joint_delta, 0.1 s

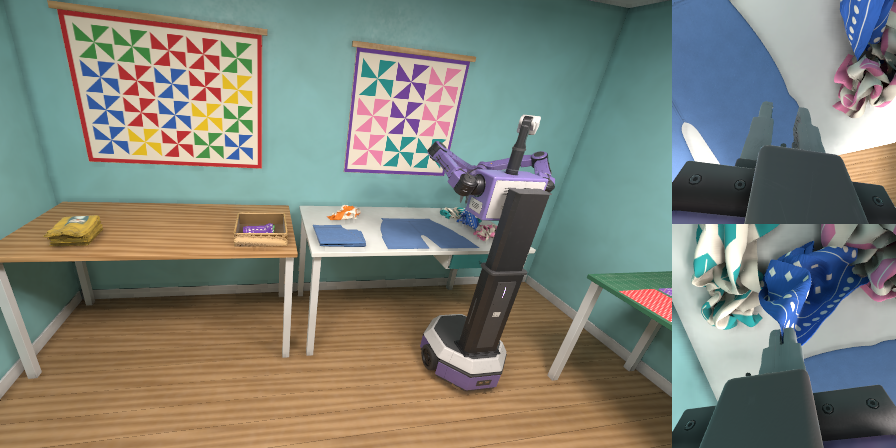R joints 121 34 52 100 81 76 -59, 545 -164 242, 17 -5 -98, -98 -9 -17, 2. L joints 120 18 63 115 81 71 -135, 410 -7 242, 16 -8 -98, -42 -91 0, 24. Torso joints 834. Base. Camera -1451 1297 881, 89 -21 -39, -19 -98 9

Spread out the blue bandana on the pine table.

R500500500501499499500499
